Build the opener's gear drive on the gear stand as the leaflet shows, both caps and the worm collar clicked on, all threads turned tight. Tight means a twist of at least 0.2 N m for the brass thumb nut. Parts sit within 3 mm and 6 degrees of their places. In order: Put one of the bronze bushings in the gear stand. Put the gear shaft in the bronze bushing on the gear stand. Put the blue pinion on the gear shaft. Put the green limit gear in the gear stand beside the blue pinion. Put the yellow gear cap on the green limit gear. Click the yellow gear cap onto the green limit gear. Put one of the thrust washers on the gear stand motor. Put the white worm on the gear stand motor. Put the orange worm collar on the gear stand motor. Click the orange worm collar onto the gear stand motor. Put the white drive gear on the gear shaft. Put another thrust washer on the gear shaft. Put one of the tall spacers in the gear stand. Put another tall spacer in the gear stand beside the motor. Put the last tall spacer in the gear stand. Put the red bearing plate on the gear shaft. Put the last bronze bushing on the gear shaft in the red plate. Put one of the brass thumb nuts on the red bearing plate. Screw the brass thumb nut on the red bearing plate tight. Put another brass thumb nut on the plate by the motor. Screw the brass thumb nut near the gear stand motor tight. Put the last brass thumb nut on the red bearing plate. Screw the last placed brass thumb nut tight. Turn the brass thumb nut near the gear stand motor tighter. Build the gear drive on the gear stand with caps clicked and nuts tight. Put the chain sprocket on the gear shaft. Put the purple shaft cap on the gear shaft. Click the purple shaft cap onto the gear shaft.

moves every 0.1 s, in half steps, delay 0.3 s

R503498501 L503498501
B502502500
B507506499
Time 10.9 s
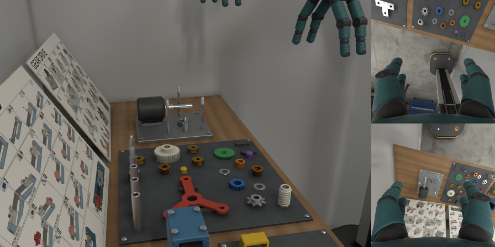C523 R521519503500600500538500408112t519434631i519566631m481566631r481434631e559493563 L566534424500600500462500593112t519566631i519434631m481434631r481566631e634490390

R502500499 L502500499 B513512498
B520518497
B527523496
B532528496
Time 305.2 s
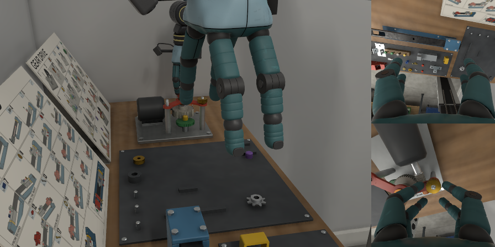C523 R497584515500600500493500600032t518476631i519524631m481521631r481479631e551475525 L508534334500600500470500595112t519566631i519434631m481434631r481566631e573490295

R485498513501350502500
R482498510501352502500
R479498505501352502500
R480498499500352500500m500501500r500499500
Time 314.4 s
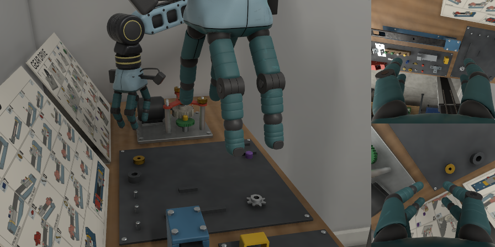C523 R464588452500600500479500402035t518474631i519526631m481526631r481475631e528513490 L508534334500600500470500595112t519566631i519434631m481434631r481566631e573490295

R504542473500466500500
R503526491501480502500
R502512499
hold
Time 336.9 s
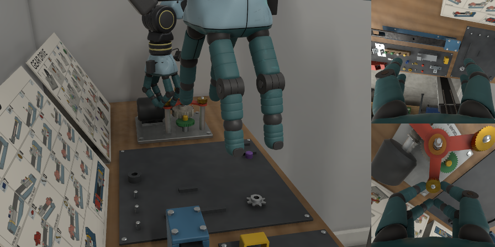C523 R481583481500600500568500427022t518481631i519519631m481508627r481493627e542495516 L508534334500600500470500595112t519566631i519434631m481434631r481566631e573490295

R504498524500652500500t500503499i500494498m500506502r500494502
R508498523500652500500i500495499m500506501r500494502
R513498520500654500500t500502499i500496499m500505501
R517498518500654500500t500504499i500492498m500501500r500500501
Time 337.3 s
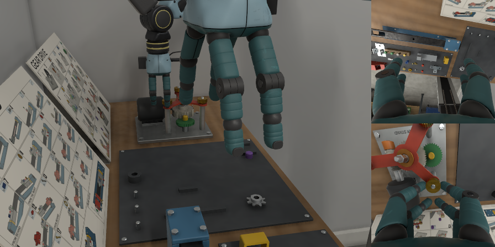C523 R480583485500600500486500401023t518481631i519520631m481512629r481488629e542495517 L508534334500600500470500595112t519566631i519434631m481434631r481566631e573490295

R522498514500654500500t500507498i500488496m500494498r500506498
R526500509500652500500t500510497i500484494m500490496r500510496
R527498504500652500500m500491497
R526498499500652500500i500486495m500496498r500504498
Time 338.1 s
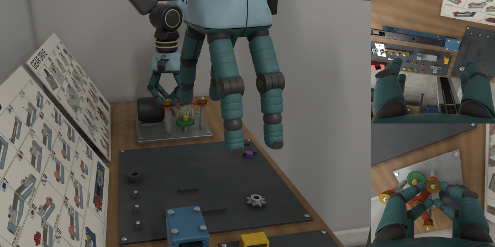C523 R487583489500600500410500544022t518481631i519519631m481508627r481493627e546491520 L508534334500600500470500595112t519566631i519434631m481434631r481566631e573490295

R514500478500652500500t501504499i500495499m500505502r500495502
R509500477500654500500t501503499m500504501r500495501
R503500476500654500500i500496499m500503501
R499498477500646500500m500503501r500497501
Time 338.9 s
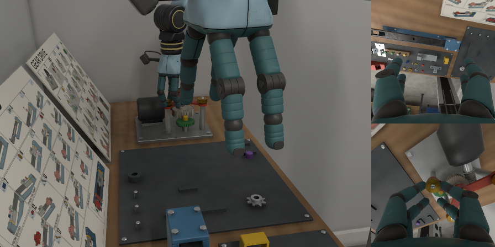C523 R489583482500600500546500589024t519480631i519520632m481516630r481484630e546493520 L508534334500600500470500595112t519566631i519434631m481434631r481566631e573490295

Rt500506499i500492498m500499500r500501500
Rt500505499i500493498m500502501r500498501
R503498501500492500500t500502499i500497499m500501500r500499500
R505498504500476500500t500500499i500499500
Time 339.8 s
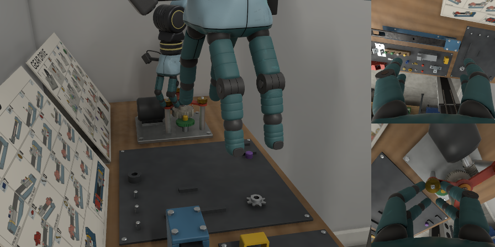C523 R489583483500600500530500596027t519478631i519521631m481514629r481487629e546492520 L508534334500600500470500595112t519566631i519434631m481434631r481566631e573490295

R495500521500354500500t500501500m500505502r500494502
R491498518501354502500m500505502r500494502
R486498515501354502500m500504501r500496501
R482498510500354500500
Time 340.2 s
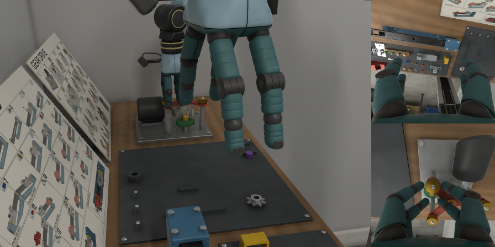C523 R489583486500600500460500592031t519476631i519523631m481518630r481483629e547491521 L508534334500600500470500595112t519566631i519434631m481434631r481566631e573490295

R480498506500352500500r500498500
R479498502500352500500
R481498496501354502500
R482498491501354502500
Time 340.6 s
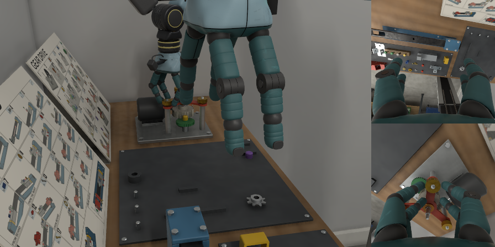C523 R486583489500600500405500531030t519477631i519523631m481522631r481478631e546492520 L508534334500600500470500595112t519566631i519434631m481434631r481566631e573490295

R484498487501354502500e484512487
R486498483500354500500e484510487
R489498481500354500500
R493498478500354500500
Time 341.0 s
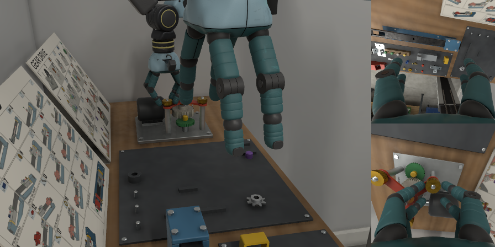C523 R483583488500600500414500449030t519477631i519523631m481523631r481477631e544494518 L508534334500600500470500595112t519566631i519434631m481434631r481566631e573490295

R499498477501352502500
R503498476501352502500
R509498477501354502500
R514498478500354500500
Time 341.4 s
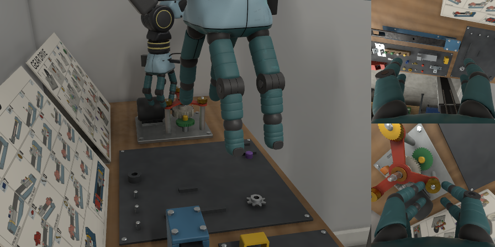C523 R480583485500600500482500402030t519477631i519523631m481523631r481477631e542495517 L508534334500600500470500595112t519566631i519434631m481434631r481566631e573490295

R518498480500354500500
R520498484500354500500
R521498488500354500500
R524498493500354500500
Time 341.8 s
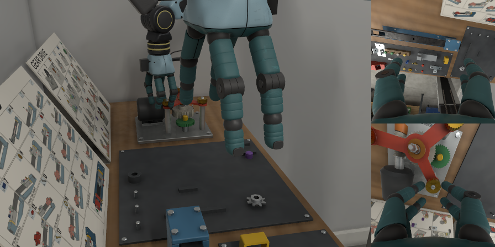C523 R481583482500600500562500422030t519477631i519523631m481523631r481477631e542495516 L508534334500600500470500595112t519566631i519434631m481434631r481566631e573490295

R525498498500354500500
R523498502500378500500
R516500502500424500500
hold
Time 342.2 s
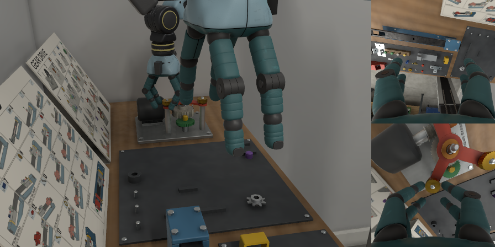C523 R485583480500600500600500495030t519477631i519523631m481523631r481477631e543494518 L508534334500600500470500595112t519566631i519434631m481434631r481566631e573490295

hold
hold
hold
R502498499500502500500t500505500i500495500m500495500r500505500
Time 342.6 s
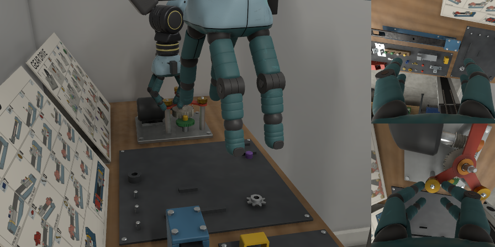C523 R487583480500600500593500538030t519477631i519523631m481523631r481477631e543493518 L508534334500600500470500595112t519566631i519434631m481434631r481566631e573490295

R502498499500504500500
R499498498500512500500t500502500i500498500m500498500r500502500
R499498498500520500500t500503499i500495498m500497499r500503499
R496498498500542500500t500506497i500489496m500492497r500508497
R493498497501564502500t500510496i500484494m500486495r500514495
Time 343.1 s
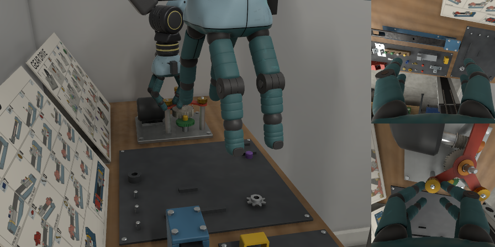C523 R487583480500600500593500537025t519480632i519520632m481519631r481481631e543493518 L508534334500600500470500595112t519566631i519434631m481434631r481566631e573490295

R487498499501594502500m500488495
R484498501500618500500t500511496i500483494m500490496r500510496e489506491
R482496505500632500500t500511497m500495498r500505498
R482496510500638500500r500502499
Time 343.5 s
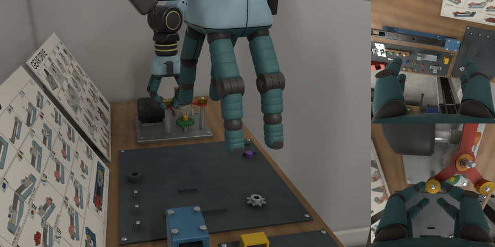C523 R485584480500600500599500511022t519481630i519519631m481511628r481489628e543494517 L508534334500600500470500595112t519566631i519434631m481434631r481566631e573490295

R485498513500640500500t500510497i500484495m500498500
R488498515500642500500t500509497i500485495m500499500r500500501
R493498519500642500500t500507498i500487496m500501501r500499501
R496498519500642500500t500506498i500489496m500503501r500497501
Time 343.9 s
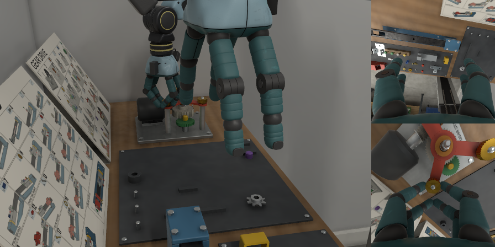C523 R482584481500600500580500440022t518481631i519519631m481507626r481493626e541495516 L508534334500600500470500595112t519566631i519434631m481434631r481566631e573490295

R500498522500642500500t500506499i500490497m500504502r500496501
R505498521502642499500t500505499i500491498m500505502
R509498520502642499500i500492497r500497501
R513498520500640500500
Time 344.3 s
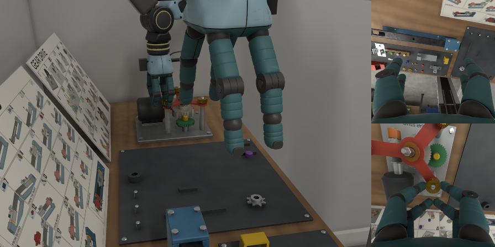C523 R480584484500600499510499401022t518481631i519519631m481508627r481491628e542495517 L508534334500600500470500595112t519566631i519434631m481434631r481566631e573490295

R518498517500640500500t501504498i500492497r500498501
R521498513500642500500t501504499m500501500
R523498509500642500500t500505499
R525498505500642500500t500507498i499487496m500497499r500503499
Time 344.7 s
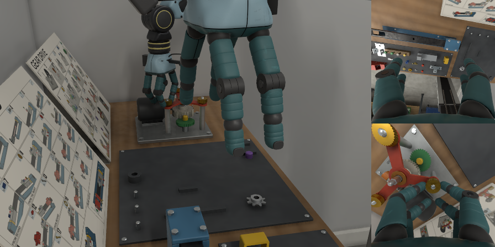C523 R482584488500600500427500432023t518481631i519520631m481512629r481488629e544494518 L508534334500600500470500595112t519566631i519434631m481434631r481566631e573490295

R524498500500642500500t500509497i499486495m500494498r500505498
R524498496500642500500t500508497m500495498
R523498492500642500500t500507498i499488496m500498499r500502499
R521498488500642500500t500506499i499489497m500502501r500499501
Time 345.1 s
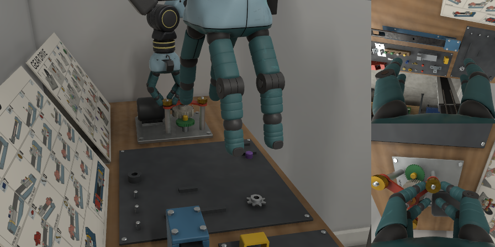C523 R485584489500600500400500497023t518481631i519520631m481512629r481488629e546492520 L508534334500600500470500595112t519566631i519434631m481434631r481566631e573490295

R518498483500642500500i499490497m500503501r500497501e498494501
R515498480500642500500t500506498i499491497m500503501
R512498478500642500500t500505498i499493498m500504501r500496501
R507498478500642500500t500504499i499494499m500504502r500496502
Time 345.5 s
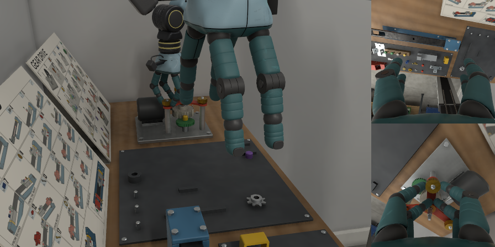C523 R488584488500600500430500571023t518480631i519519631m481509628r481491628e547491521 L508534334500600500470500595112t519566631i519434631m481434631r481566631e573490295

R502498477498640501500i499494498m500503501r500497501
R500498478498634501500t500507498i499489497m500498499r500502499
R502500484499596498500i500488496m500496498r500504498
Ri500490497m500497499r500503499
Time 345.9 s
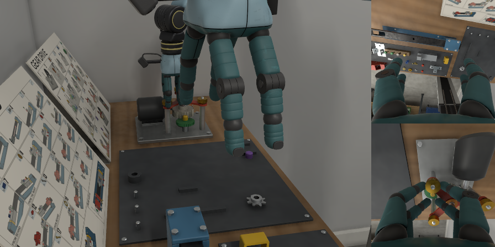C523 R489584484500600500505500600023t518480631i519520631m481513629r481487629e546492520 L508534334500600500470500595112t519566631i519434631m481434631r481566631e573490295

R502500496500520500500i500491497m500499500r500501500
Rt500506498i500492498r500499501
Rm500501501
Ri500493498m500502500r500498500
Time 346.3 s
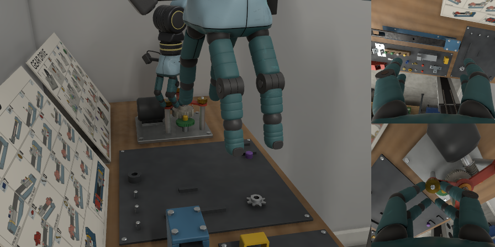C523 R489584482500600500553500585022t518480631i519519631m481510628r481489628e546493520 L508534334500600500470500595112t519566631i519434631m481434631r481566631e573490295

Rt500505498r500498500
R504498499500492500500t500503499i500497499m500501500r500499500
R506498501500478500500t500500501i500499500m500499500r500501500
R507498507500446500500t500498500i500502500m500501500r500499500
R507500514500406500500t500496500i500504500m500503500r500497500
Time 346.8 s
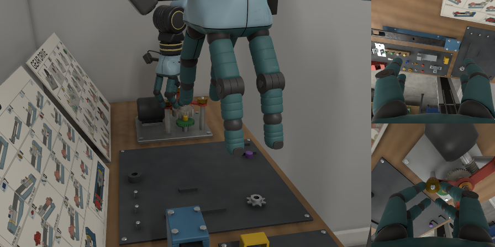C523 R489584482500600500554500584023t518480631i519519631m481512629r481487629e546493520 L508534334500600500470500595112t519566631i519434631m481434631r481566631e573490295

R506500520500372500500
R501500523500356500500t500498500
R496498522500350500500i500502500
R492498520500348500500t500501500i500501500m500506501r500495501
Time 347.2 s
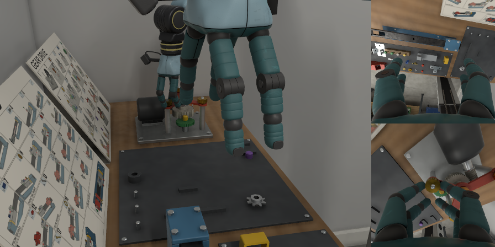C523 R490584484500600500511500599029t518477631i519522631m481514629r481485629e546492520 L508534334500600500470500595112t519566631i519434631m481434631r481566631e573490295

R488498518500346500500i500499500m500507502r500494502
R484498516500346500500i500499500r500494502
R481498511500346500500m500504502
R479498505500348500500m500503501r500497501
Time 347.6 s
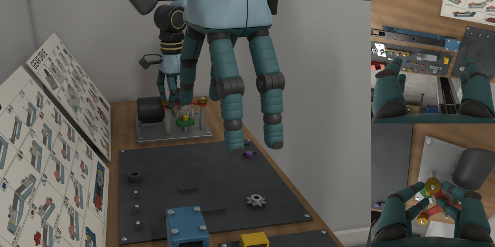C523 R489584487500600500439500579031t518476631i519524631m481517629r481483629e547491520 L508534334500600500470500595112t519566631i519434631m481434631r481566631e573490295

R479498502501348502500
R480500499498346501500
R480500492498346501500
R481498486501346502500e483512485
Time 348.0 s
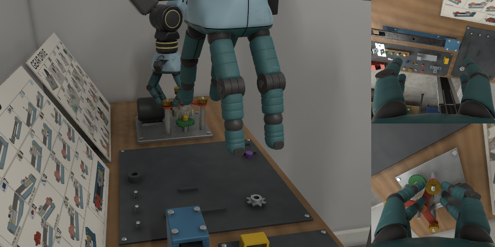C523 R485584489500600500400500502030t518477631i519523631m481522631r481477631e545493519 L508534333500600500469500595112t519566631i519434631m481434631r481566631e573490295

R485500481501346502500
R490500478501346502500
R496500476501348502500
R502500474501348502500
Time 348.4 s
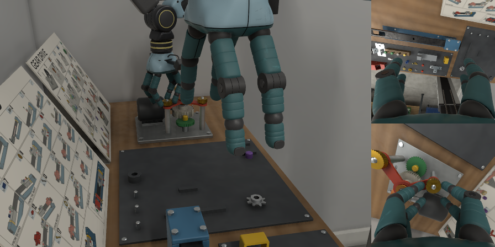C523 R481584488500600500435500424030t518477631i519523631m481523631r481477631e543495517 L508534334500600500470500595112t519566631i519434631m481434631r481566631e573490295

R508500476500348500500
R513498477500346500500
R517496479500346500500
R520496484500348500500
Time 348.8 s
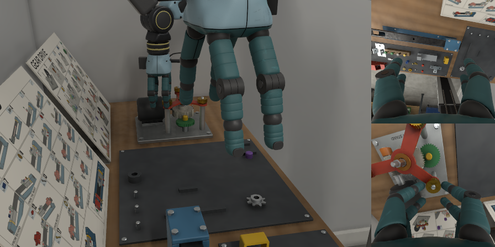C523 R480584484500600500518500402029t518477631i519523631m481523631r481477631e542496516 L508534334500600500470500595112t519566631i519434631m481434631r481566631e573490295

R518498488500374500500
R513498494500422500500
R507498496498464501500
hold
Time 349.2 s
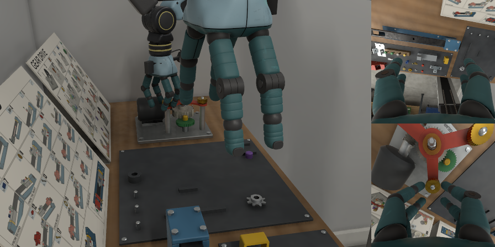C523 R483584481500600500588500452030t518477631i519523631m481523631r481477631e542495517 L508534334500600500470500595112t519566631i519434631m481434631r481566631e573490295

hold
hold
R503498501501502502500t500505500i500495500m500495500r500505500
R503498501501504502500
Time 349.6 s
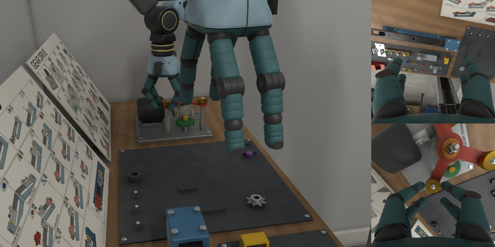C523 R484584480500600499597500474030t518477631i519523631m481523631r481477631e542495517 L508534334500600500470500595112t519566631i519434631m481434631r481566631e573490295

R502498499500512500500t500505500m500495500r500505500
R500500500500520500500t501500500i500501500m500495500r500505500
R497500502500542500500t500502500i500498500m500499500r500501500
R493500504500564500500t500514495i500481493m500483493r500518493
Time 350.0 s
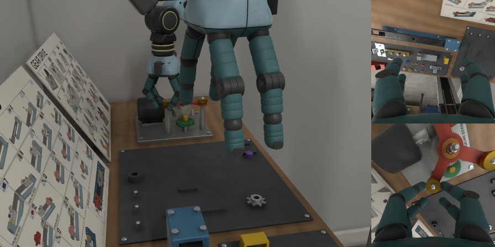C523 R484584480500600500596500472024t518480632i519520631m481519631r481481631e542495517 L508534334500600500470500595112t519566631i519434631m481434631r481566631e573490295

R491498508500596500500t500525488i500464481m500468481r500532481
R489498512500620500500t500532481i500455468m500460470r500540470
R491498516500636500500t500530483i500457471m500472479r500528479e495502496
R493496519500642500500t500529485i500457472m500473481r500527481e493498497
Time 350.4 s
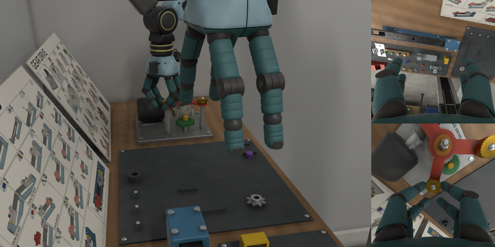C523 R482584481500600500581500442021t518482631i519519631m481506627r481494627e542495516 L508534334500600500470500595112t519566631i519434631m481434631r481566631e573490295

R497496521500644500500
R502496521500644500500m500473480r500527480
R506498520500646500500
R511498519500646500500i500458473m500473481r500526481
